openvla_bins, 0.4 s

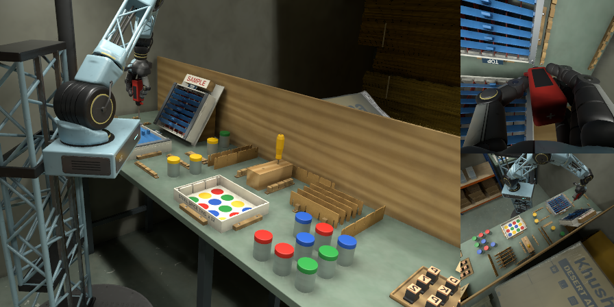R -458 -304 1923, -16 87 48, -71 -43 55, 36, tips 0 -26 174, 30 25 179, 0 33 179, -30 -2 173. Base. Camera 672, 6 -93 -37

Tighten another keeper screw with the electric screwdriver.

128 126 128 128 128 128 36 128 128 128 128 128 128 128 128 128 128 128 128 128 128 128
